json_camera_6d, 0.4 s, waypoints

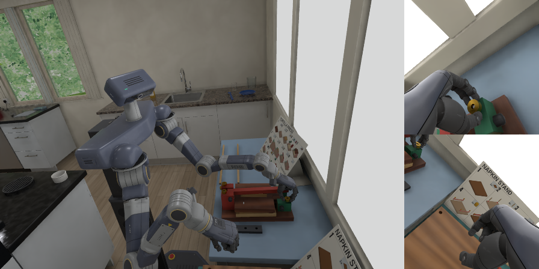R 78 360 723, 13 89 43, 99 -13 -2, 18, tips 15 24 125, 16 69 125, 7 44 74, -10 40 66, -22 39 59. L 403 304 1076, 13 89 43, -99 10 9, 17, tips 16 -32 124, 25 -65 126, 6 -65 125, -10 -40 63, -21 -39 57. Base. Camera 887, -13 -89 -43
{"right": {"position": [0.078, 0.360, 0.723], "rotation": [-0.039, -0.429, 0.903, 0.991, -0.134, -0.021], "gripper": 0.018, "thumb": [0.015, 0.024, 0.125], "index": [0.016, 0.069, 0.125], "middle": [0.007, 0.044, 0.074], "ring": [-0.010, 0.040, 0.066], "little": [-0.022, 0.039, 0.059]}, "left": {"position": [0.403, 0.304, 1.076], "rotation": [-0.042, 0.439, -0.897, -0.991, 0.097, 0.094], "gripper": 0.017, "thumb": [0.016, -0.032, 0.124], "index": [0.025, -0.065, 0.126], "middle": [0.006, -0.065, 0.125], "ring": [-0.010, -0.040, 0.063], "little": [-0.021, -0.039, 0.057]}, "base": [0.000, 0.000, 0.000]}

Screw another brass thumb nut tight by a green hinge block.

{"right": {"position": [0.078, 0.361, 0.723], "rotation": [-0.038, -0.429, 0.902, 0.991, -0.134, -0.022], "gripper": 0.018, "thumb": [0.015, 0.023, 0.125], "index": [0.016, 0.069, 0.125], "middle": [0.007, 0.044, 0.074], "ring": [-0.010, 0.040, 0.066], "little": [-0.021, 0.039, 0.059]}, "left": {"position": [0.403, 0.303, 1.075], "rotation": [-0.765, 0.366, -0.530, -0.631, -0.259, 0.732], "gripper": 0.002, "thumb": [0.015, -0.036, 0.123], "index": [0.024, -0.061, 0.126], "middle": [0.006, -0.063, 0.125], "ring": [-0.010, -0.040, 0.061], "little": [-0.020, -0.039, 0.055]}, "base": [0.000, 0.000, 0.000]}
